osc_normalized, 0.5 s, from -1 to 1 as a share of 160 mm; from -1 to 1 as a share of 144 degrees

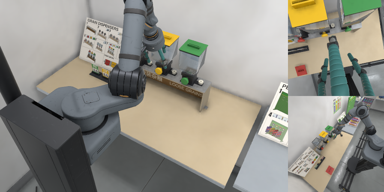R 628 45 367, 40 0 -92, 48 -85 21, 93. Base. Camera -332 -500 1164, 60 40 -69, 55 -84 -1

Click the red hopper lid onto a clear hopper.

[-0.239, 0.637, -0.426, 0.000, 0.000, 0.000, -0.45, 0.000, 0.000, 0.000]
